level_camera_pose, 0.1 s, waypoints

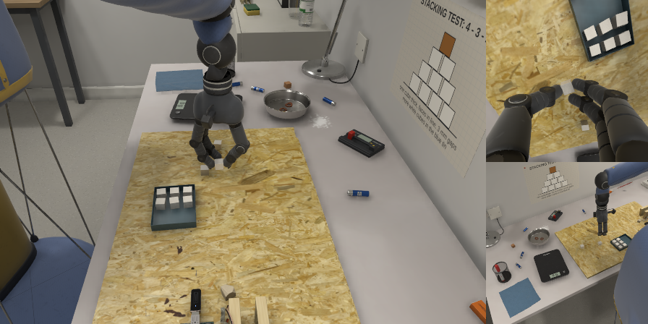R -51 533 729, 0 100 -1, -95 0 32, 11, tips 0 -18 176, 15 18 178, -15 13 177. Base. Camera 613, 0 60 80, 100 0 0
R487633432500600499405500532011t500500500i500500500m500500500 B500500500

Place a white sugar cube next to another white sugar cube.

R478633446499600500405500532000t500504498i500494498 B500499500
